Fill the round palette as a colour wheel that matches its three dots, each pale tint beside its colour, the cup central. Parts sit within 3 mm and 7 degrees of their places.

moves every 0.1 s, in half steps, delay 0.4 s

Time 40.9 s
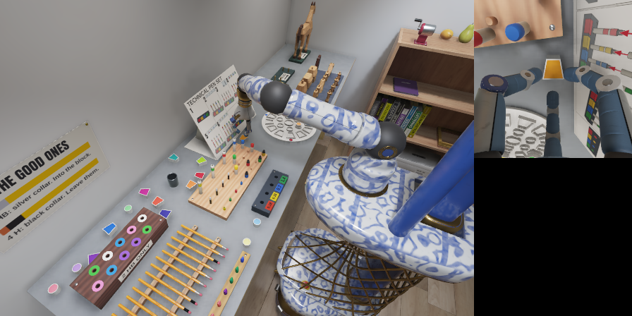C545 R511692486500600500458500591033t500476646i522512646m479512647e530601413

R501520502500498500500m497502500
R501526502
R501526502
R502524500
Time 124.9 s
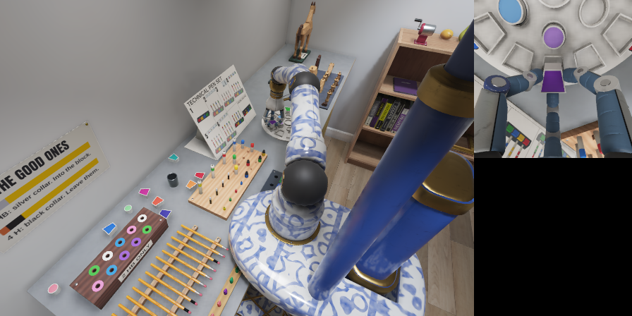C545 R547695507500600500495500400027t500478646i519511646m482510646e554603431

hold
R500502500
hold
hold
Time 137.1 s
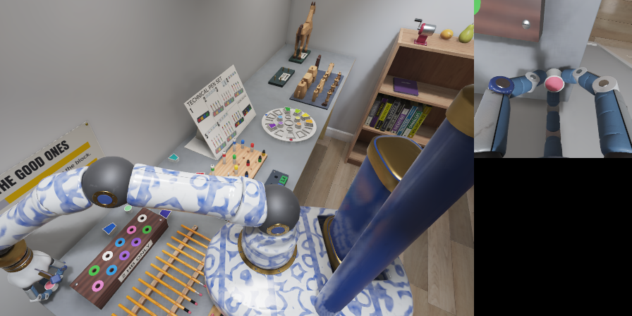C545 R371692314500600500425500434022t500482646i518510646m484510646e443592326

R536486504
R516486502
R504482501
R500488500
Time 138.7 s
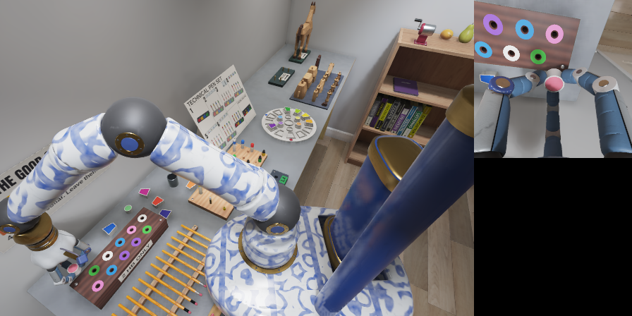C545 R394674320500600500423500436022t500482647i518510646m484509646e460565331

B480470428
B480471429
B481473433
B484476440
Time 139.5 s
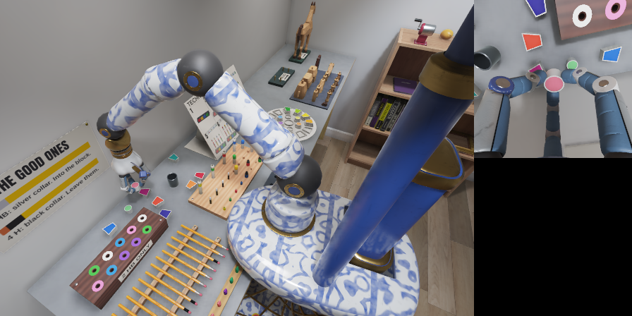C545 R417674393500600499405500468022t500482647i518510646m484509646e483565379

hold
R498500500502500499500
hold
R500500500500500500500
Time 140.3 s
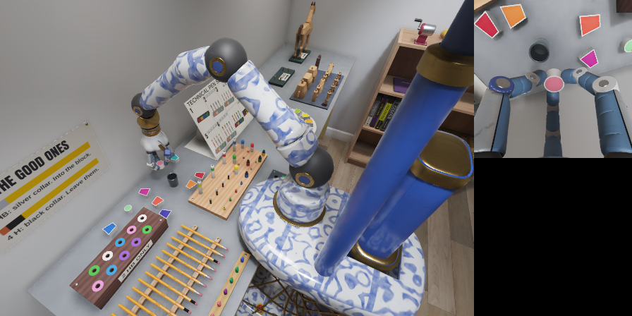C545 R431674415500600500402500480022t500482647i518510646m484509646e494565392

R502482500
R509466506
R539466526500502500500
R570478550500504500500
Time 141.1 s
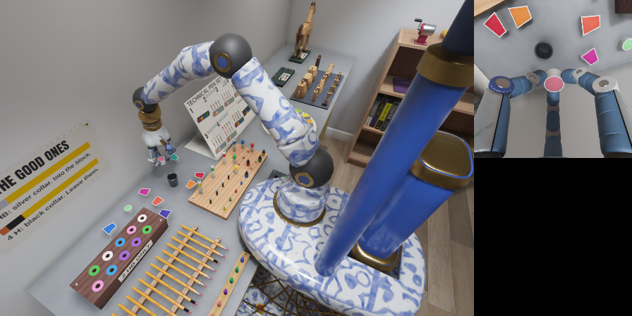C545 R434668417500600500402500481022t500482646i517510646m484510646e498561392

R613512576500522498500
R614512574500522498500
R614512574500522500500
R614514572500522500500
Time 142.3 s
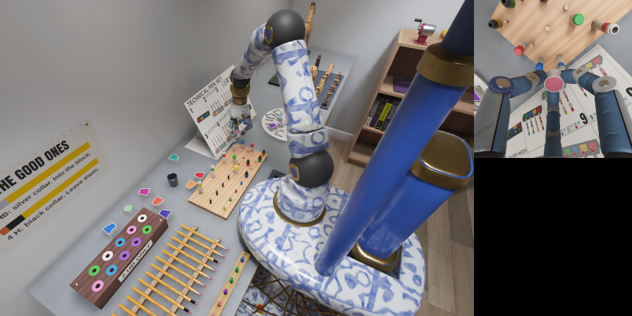C545 R507675465500600500403500523022t500482646i517510646m484510646e530555411

R614516572500520500500
R613516570502518499500
R607516567502516499500
R600518563502514499500
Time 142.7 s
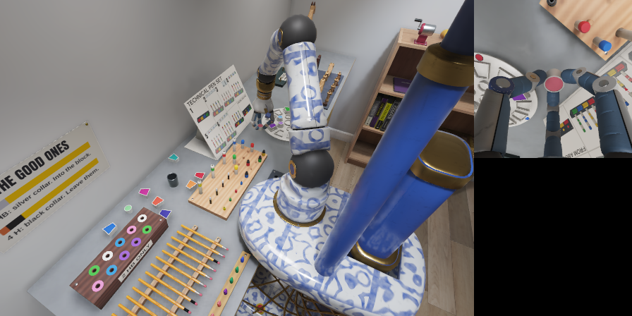C545 R532678481500600500408500539022t500482646i517510646m484510646e540561421

R582526552502510499500
R559532539502506500500
R530532521
R510530509
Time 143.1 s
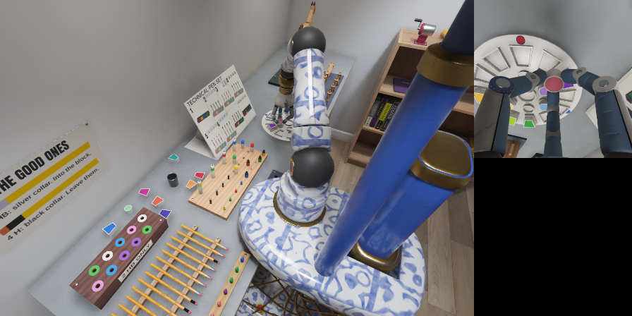C545 R557682497500600499414500551022t500482646i517510646m484510646e551572431

R500516502
hold
hold
R500500500
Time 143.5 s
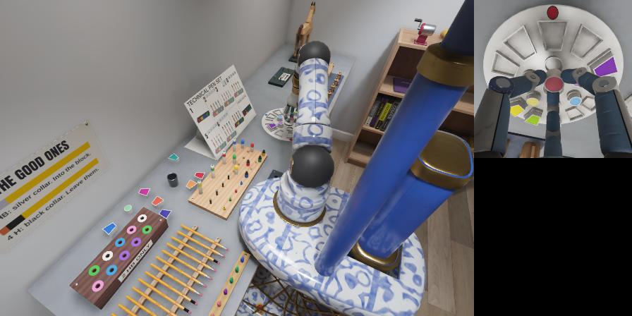C545 R571688505499600499417500556022t500482646i517510646m484510646e558583437

hold
R498502500
R498504500
R498510500
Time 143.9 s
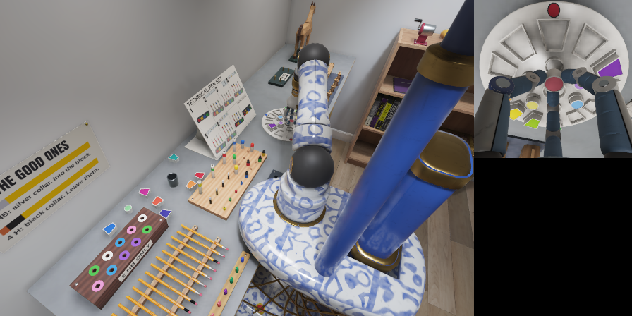C545 R571691506500600500417500556022t500482646i517510646m484510646e558584438

R498516500
R498520500
R500522498
R500522498
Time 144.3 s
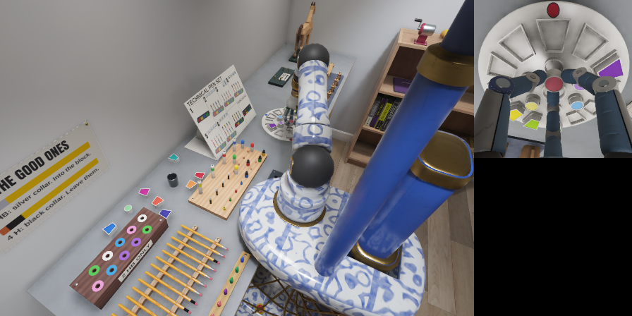C545 R571692506500600500417500556022t500482646i517510646m484510646e558584438

R500518500i493495497m507495497
R500514502
R500510500
hold
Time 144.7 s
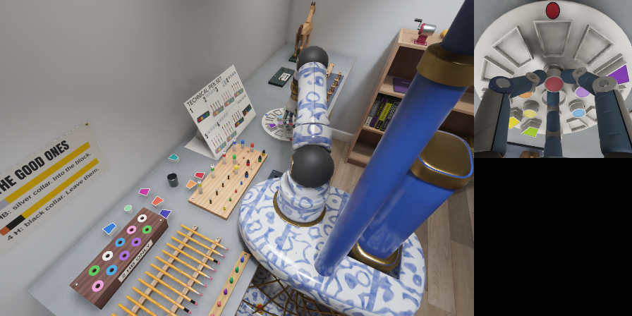C545 R571696505500600500417500556022t500482646i517510646m484510646e558587439

hold
R500502500t500505498i494496498m505497498
Rt500502499i498499499m502499499
R500500500t500499500i501500500m499500500
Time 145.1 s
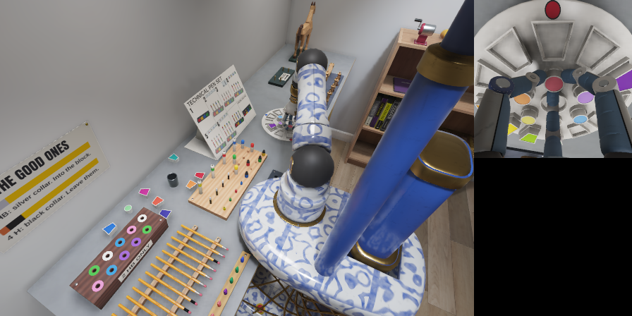C545 R571699505500600500417500556022t500482647i518510646m484509647e558589440

Rt500499500i501501500m499501500
Rt500498500i501501500m498501500
Rt500498500i502501500m498501500
Rt500496500i503502500m497502500
Rt500496500i502501500m497502500
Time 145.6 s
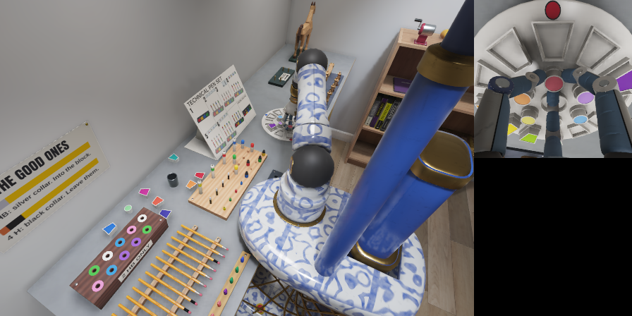C545 R571699505500600500417500556024t500481647i519511646m484509646e558589440

hold
hold
R500496500
R500482500
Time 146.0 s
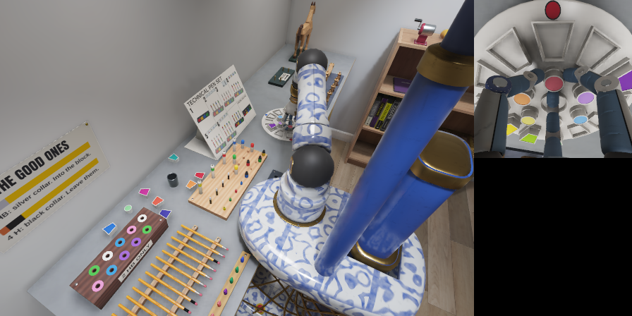C545 R571699505500600500417500556029t500478647i521512647m481511647e558589440

R499464498
R490440491
R477420484
R448418467500498500500
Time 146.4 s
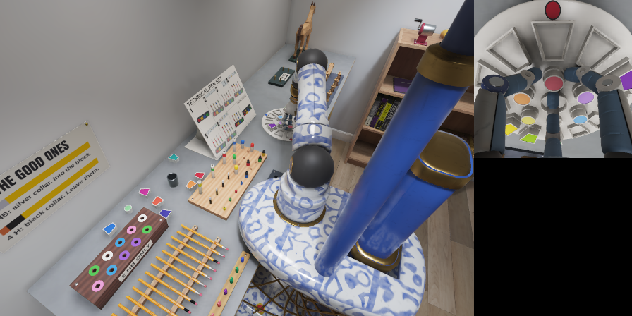C545 R571699505500600500417500556033t500475647i522513647m479512647e558589440

R419430450498496500500
R400452437498494500500
R393474431498492500500
R392490429498490500500
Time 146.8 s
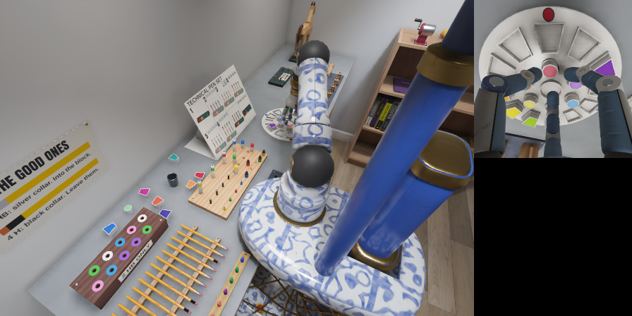C545 R568687504500600501417500556033t500475647i522513647m479512647e557579436

R390500428498490500500
R389504430498490501500
R389504430498490501500
R392504429498490500500
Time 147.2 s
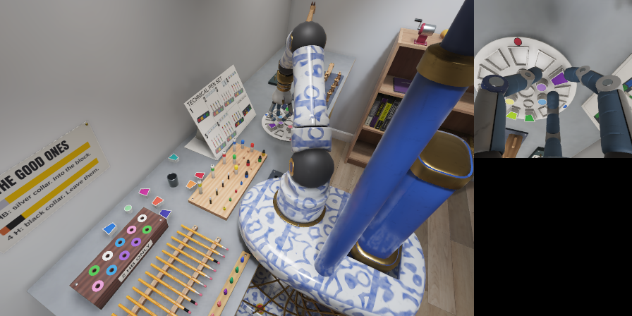C545 R548676491500600501415500552033t500475647i522513647m479512647e546564425

R392504429498490500500
R391504431500490502500
R391504431500488502500
R392502429500488502500
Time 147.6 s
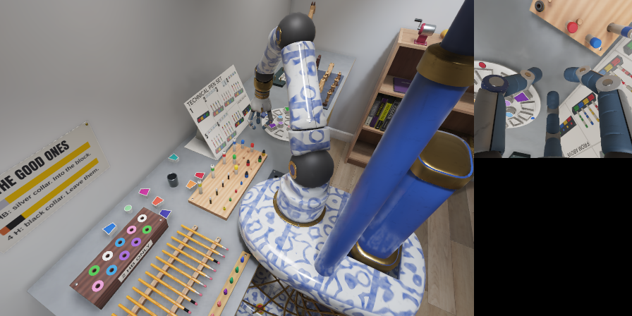C545 R524676475500600500411500546033t500475647i522513647m479512647e535558416

R390504428498490500500
R390504428498490500500
R390504428500490502500
R392504429500490502500
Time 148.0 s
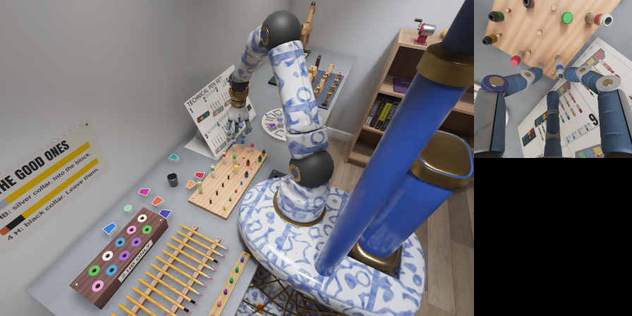C545 R500677460500600501408500538033t500475647i522513647m479512647e525555409

R393504431498490501500
R391504431498488501500
R392502429500488500500
R392502429500490500500
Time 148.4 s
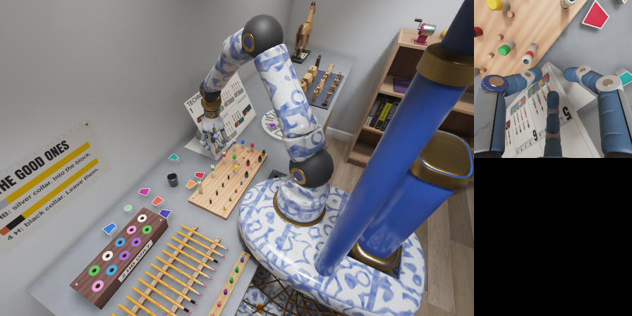C545 R476678444500600500405500531033t500475647i522513647m479512647e514556402

R390504428500490502500
R392504429500492502500
R393506429500492502500
R400518435500492502500
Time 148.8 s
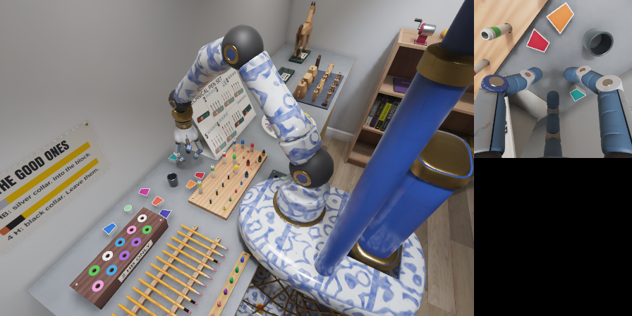C545 R452679429501600500403501523033t500475647i522513647m479512647e502561396

R411530444500494502500
R437542460
R462552477500498502500
R481546491
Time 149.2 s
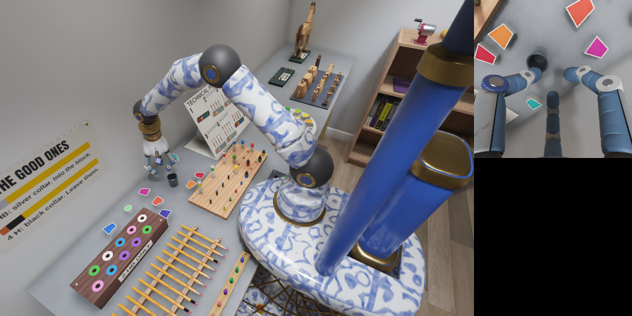C545 R428680413501600500401501516033t500475647i522513647m479512647e489569390

R494534499
R500516500
R502504500
hold
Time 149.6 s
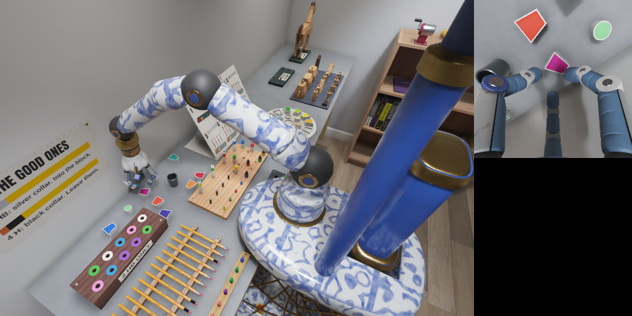C545 R413689403501600500401501513033t500475647i522513647m479512647e479582386

hold
hold
hold
R500504500t500496500i503502500m497502500
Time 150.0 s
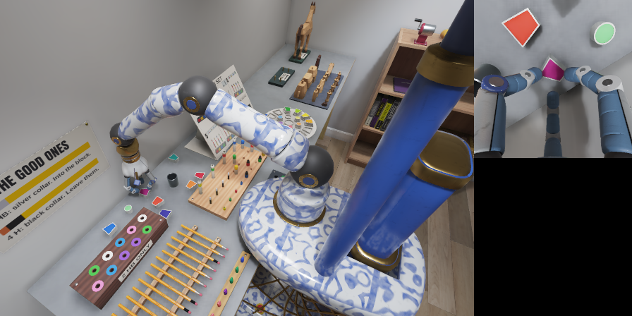C545 R412693403500600499401500513033t500475647i522513647m479512647e477585386

R502512500
R502520500t500497500
R502524500
R502526500
R500524500m499500500
R500518500
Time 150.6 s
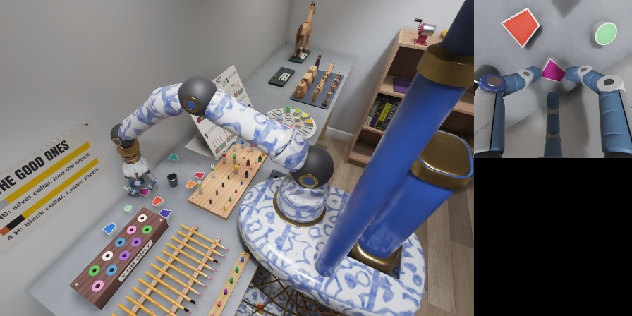C545 R412694403500600499401500513038t500472647i523514647m477513647e477585386

R500512500
R500506500
hold
hold
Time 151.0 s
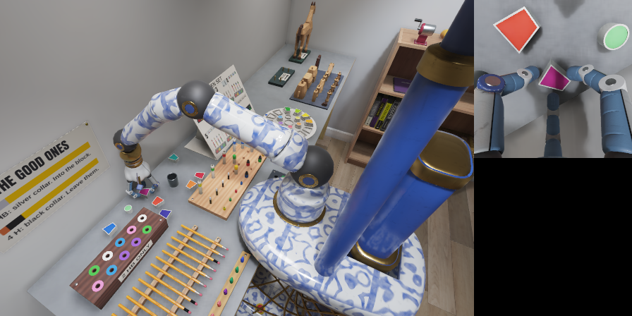C545 R413700403500600499401500513040t500471647i524514647m476514647e476588387

Rt500503500i498498500m503499500
Rt500506500i496497500m504498500
Ri496497500m504498500
Rt500506500i496498500m504497500
Rt500506500i495498500m504497500
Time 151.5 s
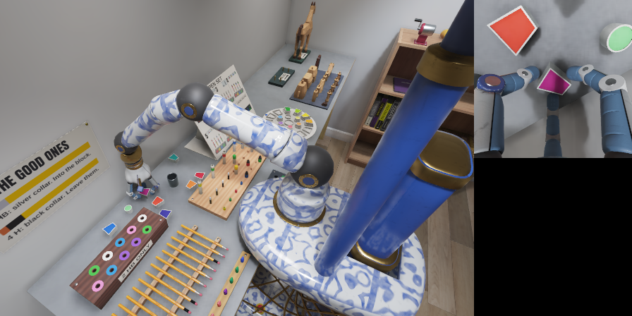C545 R413702403500600499401500513041t500472647i524514647m475514647e475589387

Rt500506500i495498500m504497500
Rt500502498i497498498m504498498
Rt500504497i493495496m508496496
R502498500t500506497i491494495m510495495
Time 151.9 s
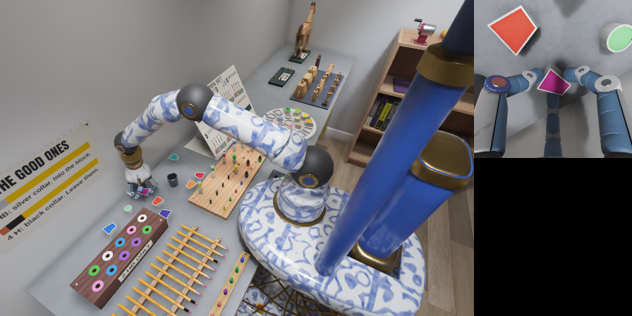C545 R413702403500600499401500513030t500478647i520512647m480512647e475589387

R502482500i491495496m509496496
R504462501502502500500
R513438507502504500500
R526420519500508500500i491496496
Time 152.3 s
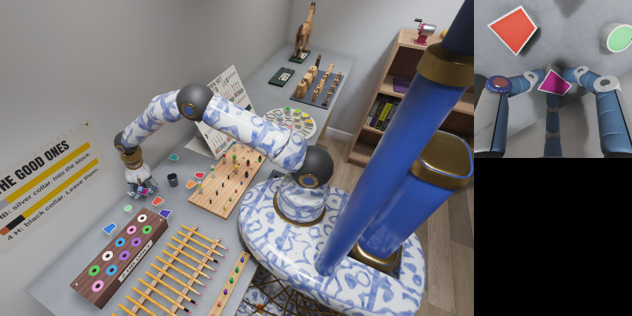C545 R413702403500600499401500513027t500480646i520511646m481511646e475589387

R557420538498516500500
R584432555500522500500
R600452563500530498500
R607472569499536498500
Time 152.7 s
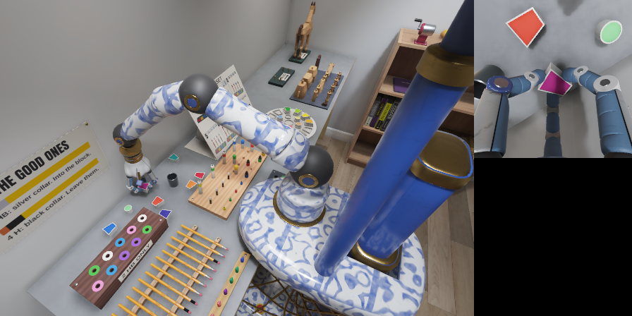C545 R415691404500600500401500515026t500480646i520510646m481511646e478583386

R610486572499542498500
R612490572500546498500
R612492572500546498500
R610492573500548498500
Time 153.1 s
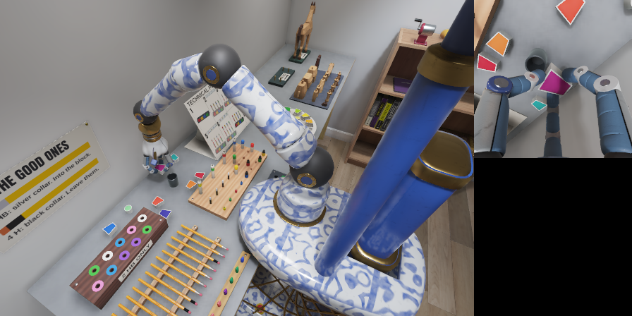C545 R433678416499600500406499534026t500480646i520511646m481511646e491567389

R608492571498548500500
R608492571500546500500
R610494572500546498500
R610494572500548498500i490497496m509497496
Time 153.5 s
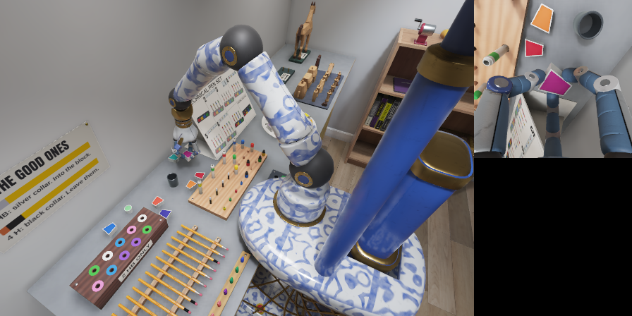C545 R458676432500600500423500564026t500481646i520511646m481511646e503559394

R610494572500548498500
R610492572500548498500
R610494572500548500500
R608494571500546500500
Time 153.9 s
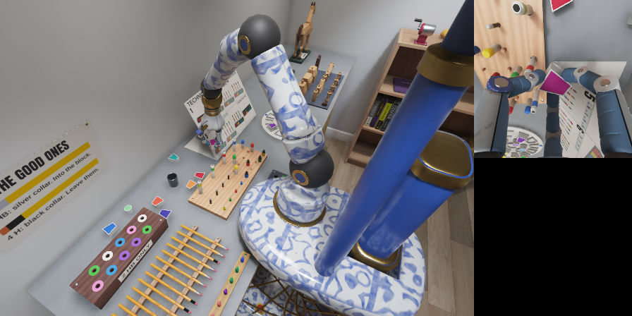C545 R482675448499600500450500587026t500481646i520511646m481511646e512555399

R610494573500548498500
R608496571500548498500
R610498572500546500500
R610500572500544500500
